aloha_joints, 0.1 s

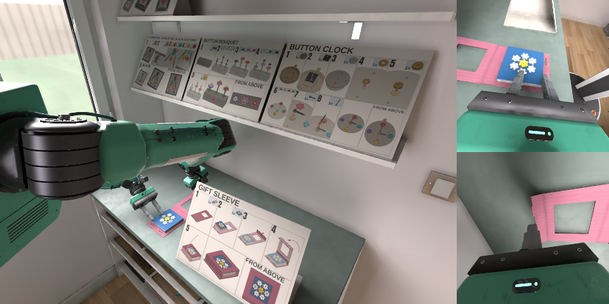R joints 74 26 -118 66 67 -48 -3, 704 -253 50, 27 -14 -95, -84 45 -31, 0. L joints 43 6 -73 49 -71 65 -102, 517 -101 30, -40 -73 -55, -88 48 0, 38. Torso joints 850. Base. Camera -210 -577 786, 86 18 -48, 20 -98 0
[0.746, 0.113, -1.266, 0.858, -1.236, 1.140, -1.781, 0.35, 1.288, 0.453, -2.067, 1.152, 1.165, -0.843, -0.047, 0.00, 0.850, 0.000, 0.000, 0.000]

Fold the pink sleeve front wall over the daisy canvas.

[0.744, 0.111, -1.274, 0.851, -1.248, 1.132, -1.781, 0.35, 1.230, 0.411, -1.966, 0.920, 1.472, -0.882, -0.423, 0.00, 0.849, 0.000, 0.000, 0.000]
